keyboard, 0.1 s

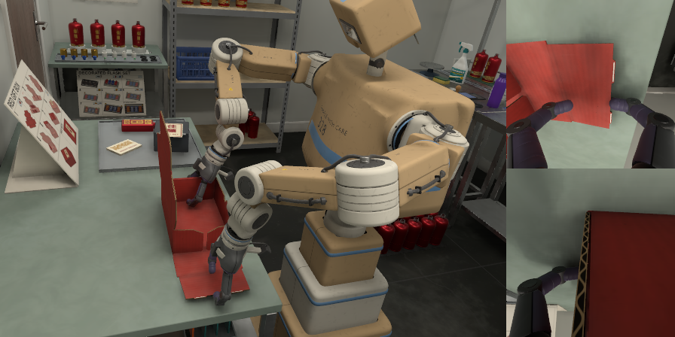R -129 681 1037, -47 87 -16, 30 -1 -95, 23, tips 0 -20 130, 0 19 131. L -23 673 697, -25 96 12, 25 19 -95, 50, tips 0 34 131, 0 -32 130. Base. Camera 685, 5 47 88, 100 -10 0

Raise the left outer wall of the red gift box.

R> z12 L> a1 r4 w1 i1 x2 thumb 0 -1 1
